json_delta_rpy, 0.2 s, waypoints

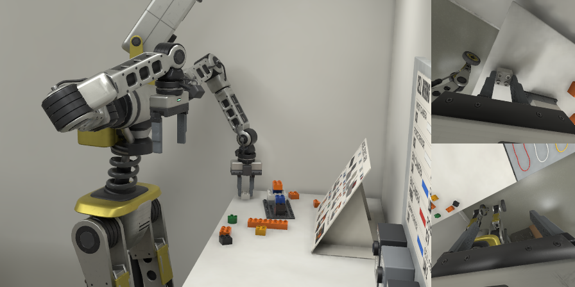R 270 -240 370, 0 0 -100, 0 -100 0, 110. L 173 528 24, -1 0 -100, 89 46 -1, 31. Base. Camera 958 -1530 687, -39 89 -21, 91 41 1

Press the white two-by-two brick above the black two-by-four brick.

{"right": {"position": {"x": -0.1, "y": -0.1, "z": -0.1}}, "left": {"position": {"x": 8.5, "y": -6.1, "z": 22.0}, "rotation": {"roll": 0.1, "pitch": 0.0, "yaw": 0.0}, "grip": 0.18}, "base": {"forward": -0.8, "left": 0.0, "turn_left": 0.0}}
